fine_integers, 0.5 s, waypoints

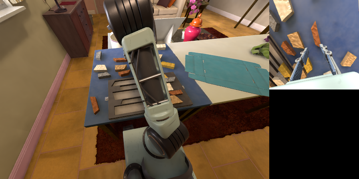R 589 79 877, -1 -1 -100, 99 -10 -1, 49. Base. Camera -8 122 1252, 58 -10 -81, -18 -98 0
58853,7907,87706,23286,21025,-266,4873,0,0,0

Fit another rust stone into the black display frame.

61037,8822,86702,23363,20973,0,4873,-2,-1,0
